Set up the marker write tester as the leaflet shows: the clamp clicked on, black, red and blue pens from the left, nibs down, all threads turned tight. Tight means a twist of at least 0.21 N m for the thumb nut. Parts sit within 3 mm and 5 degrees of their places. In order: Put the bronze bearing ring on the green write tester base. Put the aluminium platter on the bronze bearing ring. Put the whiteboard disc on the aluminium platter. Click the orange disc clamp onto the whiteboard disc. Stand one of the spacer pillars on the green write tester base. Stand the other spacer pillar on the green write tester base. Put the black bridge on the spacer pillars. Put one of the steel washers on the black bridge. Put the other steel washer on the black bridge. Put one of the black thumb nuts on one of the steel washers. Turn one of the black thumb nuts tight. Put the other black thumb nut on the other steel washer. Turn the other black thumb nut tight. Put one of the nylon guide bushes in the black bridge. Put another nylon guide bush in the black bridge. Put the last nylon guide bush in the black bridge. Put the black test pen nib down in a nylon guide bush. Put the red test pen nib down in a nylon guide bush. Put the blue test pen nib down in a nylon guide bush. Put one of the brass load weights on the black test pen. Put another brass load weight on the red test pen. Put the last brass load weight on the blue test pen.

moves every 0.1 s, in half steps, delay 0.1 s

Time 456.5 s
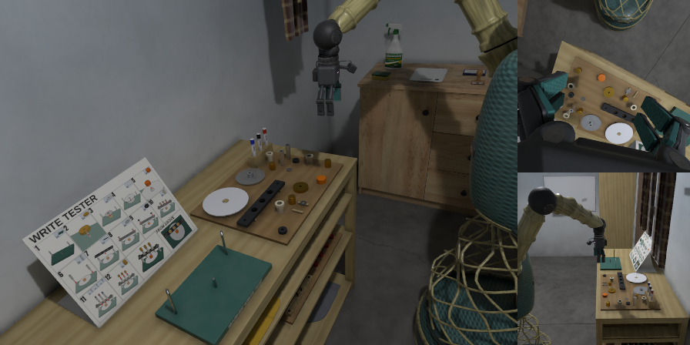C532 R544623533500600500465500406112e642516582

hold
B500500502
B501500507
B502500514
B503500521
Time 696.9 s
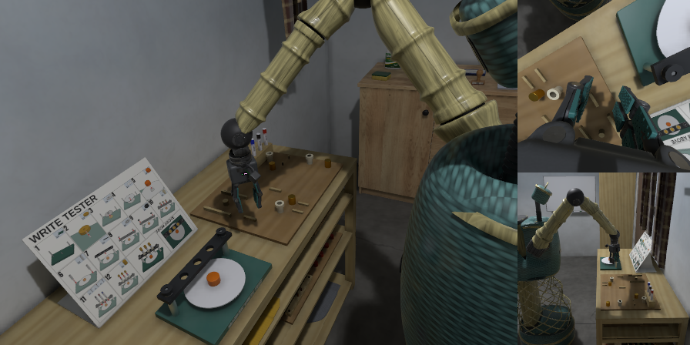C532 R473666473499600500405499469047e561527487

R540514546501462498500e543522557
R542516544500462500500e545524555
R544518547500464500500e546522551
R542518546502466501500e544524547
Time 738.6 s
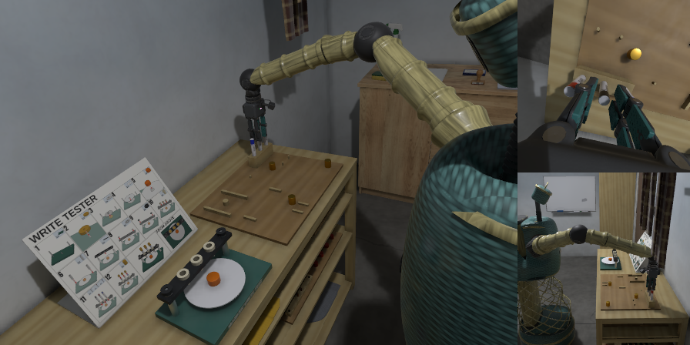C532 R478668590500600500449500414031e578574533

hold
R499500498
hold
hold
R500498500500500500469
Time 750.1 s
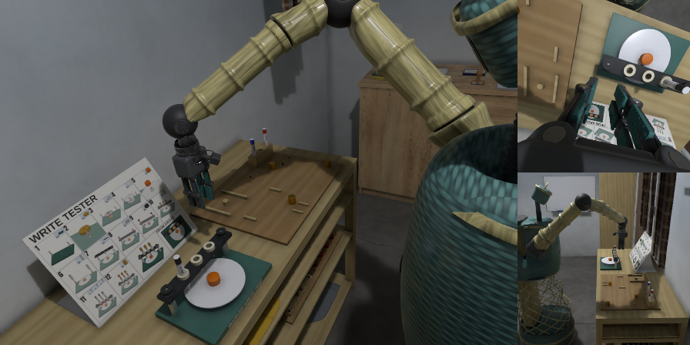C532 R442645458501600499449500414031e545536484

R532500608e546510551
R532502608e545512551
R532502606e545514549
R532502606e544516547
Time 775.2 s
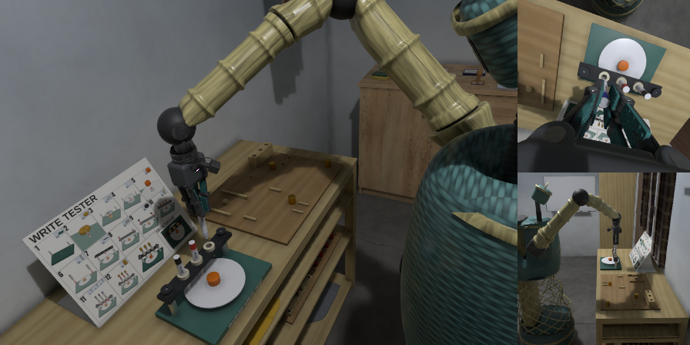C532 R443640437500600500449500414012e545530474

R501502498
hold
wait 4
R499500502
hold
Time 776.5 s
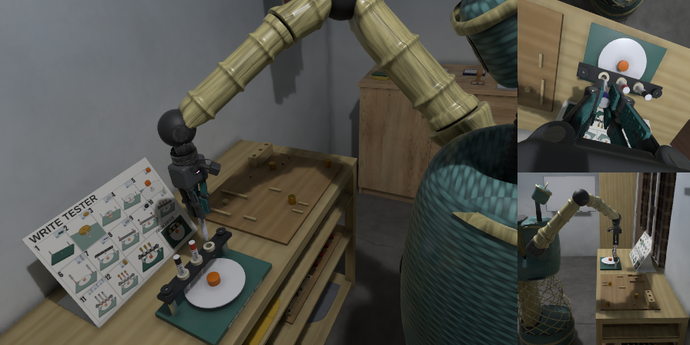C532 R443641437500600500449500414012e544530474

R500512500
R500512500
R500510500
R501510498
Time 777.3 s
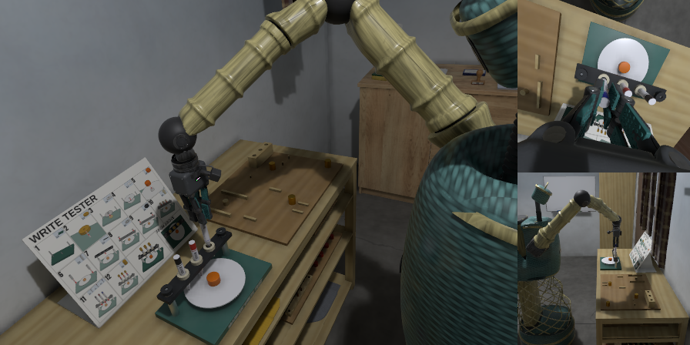C532 R443646437501600499449500414012e542532474

R500510500
R501510498
R501510498
R500510500
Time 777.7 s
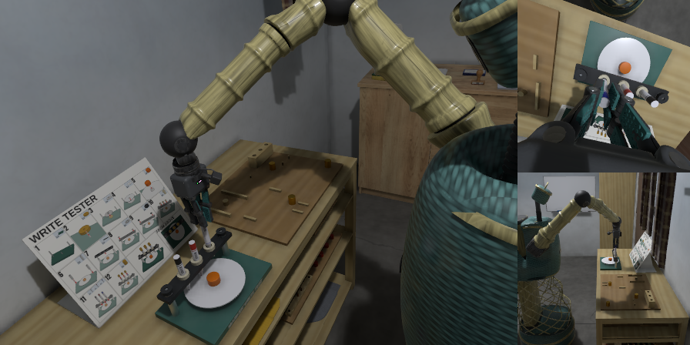C532 R443649437501600499449500414012e541533474

R500510500
R500508500
Re497506503
hold
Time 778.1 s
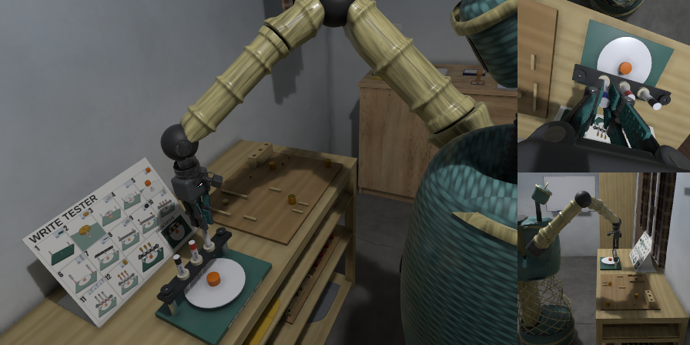C532 R443651437501600499449500414012e540533474

hold
hold
R501508498
R500518500
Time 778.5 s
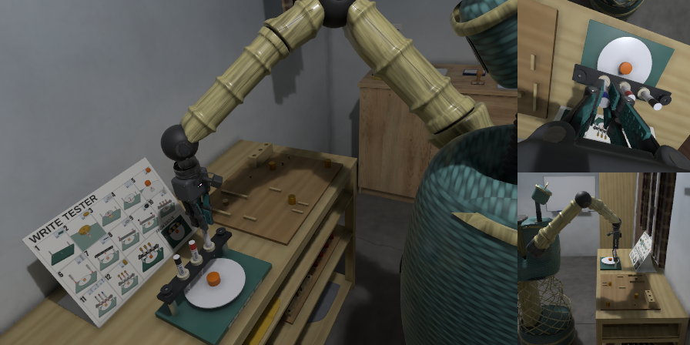C532 R443651437501600499449500414012e540534474

R500530500
R500538500
R500536500e483514502
R500528500e487512503
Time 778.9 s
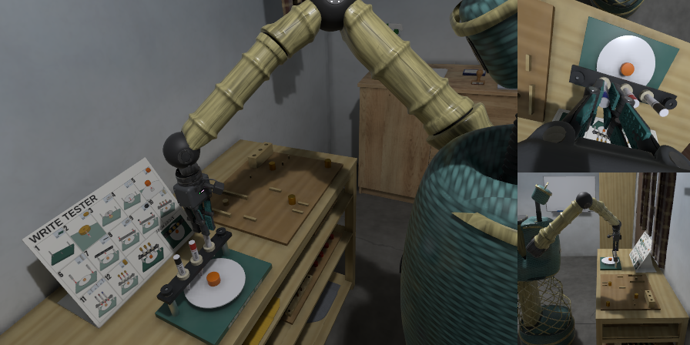C532 R443657437501600499449500414012e538535474

R501516498e492508500
R501508498e496504499
Re498502499
hold
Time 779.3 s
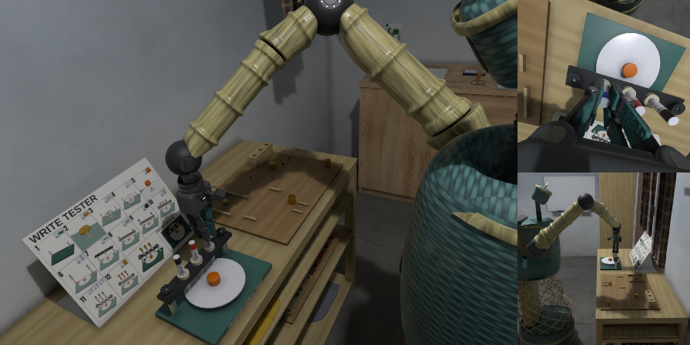C532 R443661437501600499449500414012e536537474

hold
R500500500500500500528
hold
hold
hold
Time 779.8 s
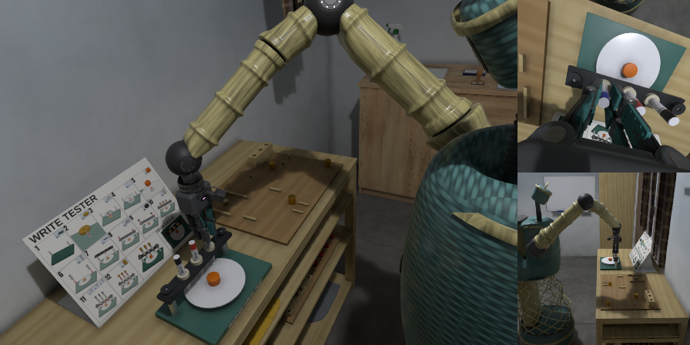C532 R443661437501600499449500414037e536537474

hold
hold
R501496498
R501488498
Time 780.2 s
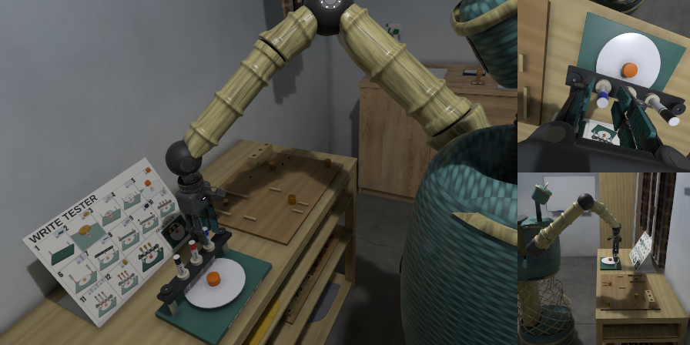C532 R443661437501600499449500414040e536537474

R500472500
R502456501
R513448514e532480513
R533450540e550478530
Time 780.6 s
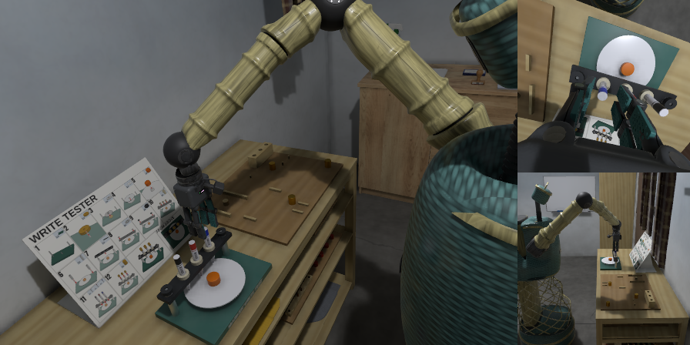C532 R444654437501600499449500414040e538535474

R551462565e565478544
R564480579e571482552
R567494582e571488554
R569500582e571494552
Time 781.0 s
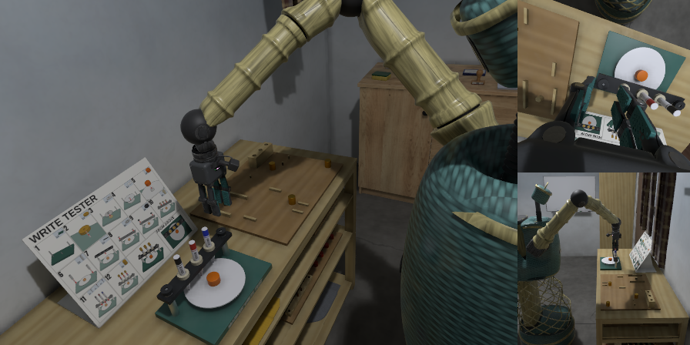C532 R457647453501600499449499414040e556530486

R569504584e571498552
R569508584502500499500e570500549
R567512584e570502547
R569514584e570506547
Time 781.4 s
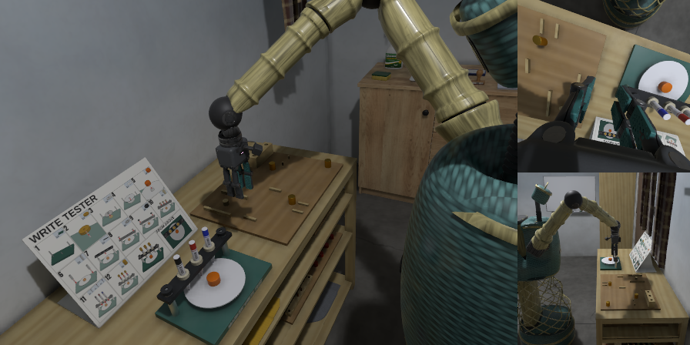C532 R472649472501600499449500414040e571530497

R569514584e573508546
R569516584e571512544
R567518582e572514540
R567518582502500501500e573516538
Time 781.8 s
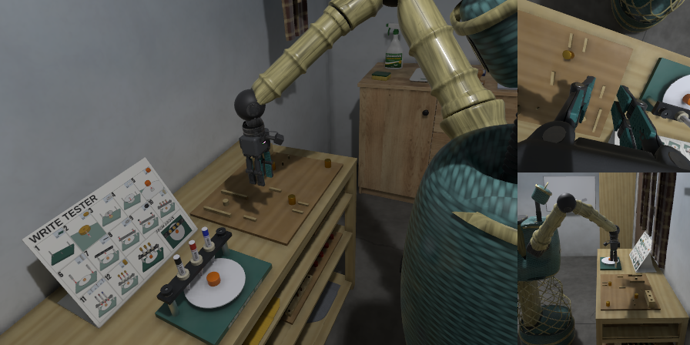C532 R487653490501600499449500414040e588533507

R567520582e573518538
R567520584e571522535
R567522582e570524533
R567522582e570526531
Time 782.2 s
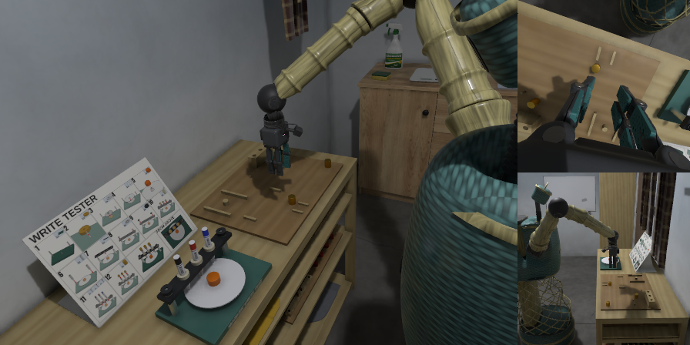C532 R502657508500600499449499414040e604538516

R567522582e571528529
R567522582e570530527
R567524582e568530524
R567524582e567532522
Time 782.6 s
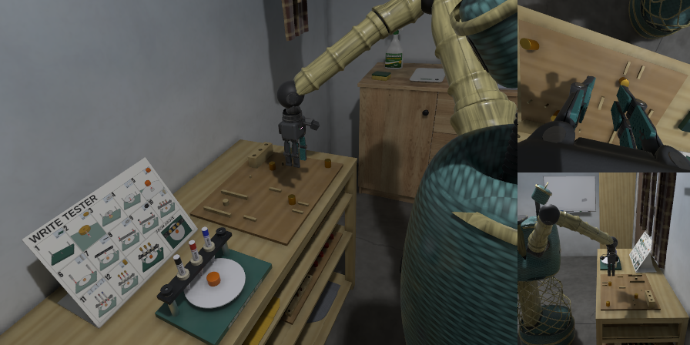C532 R514662523500600499449499414040e616543521

R567524582e567534520
R567526582e564536517
R566526581e560536514
R564528579502502499500e557536513
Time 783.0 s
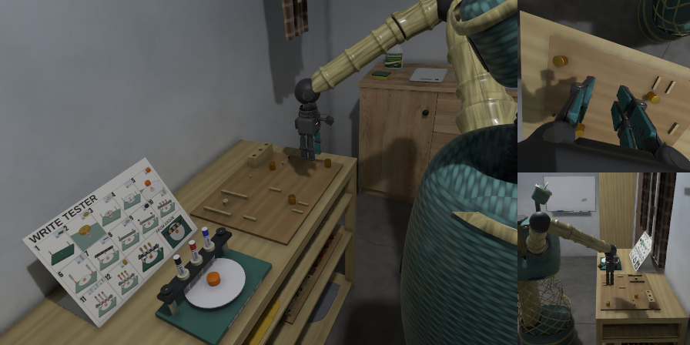C532 R529668541500600499449499414040e631551526

R558526571e549532511
R550526561e539528510
R541524550e529524508
R531524539
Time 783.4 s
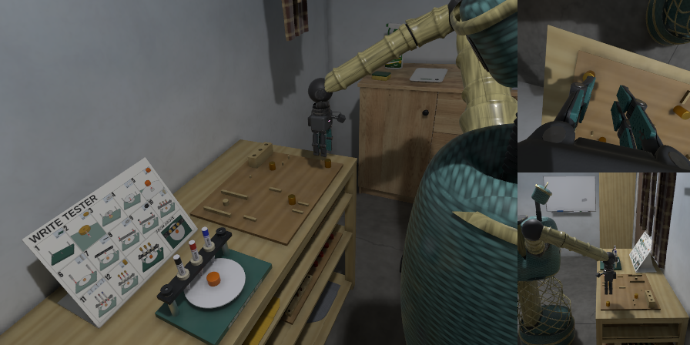C532 R542675556500600499449499414040e644561529

R523522531
R514518518
R508514508
R503510503
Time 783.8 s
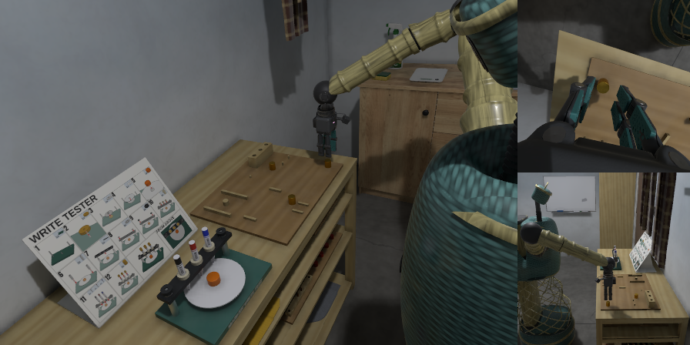C532 R545679561500600500448500414040e646563530

hold
hold
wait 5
R499504498
R497512497
